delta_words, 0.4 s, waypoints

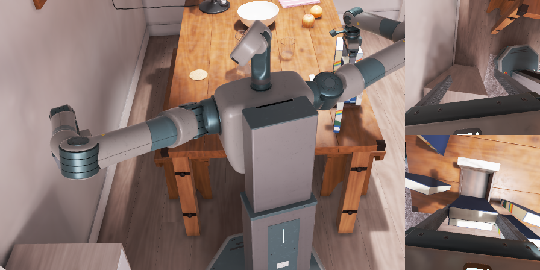R 563 1234 1757, 1 100 -1, 5 1 100, 125. L -547 1178 1156, 1 100 2, 97 -1 25, 128. Base. Camera 2169, -6 67 74, 100 9 0

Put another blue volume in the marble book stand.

R down 10 near 1 tipaway 0 close 15 L right 0 tipnear 1 B500500500
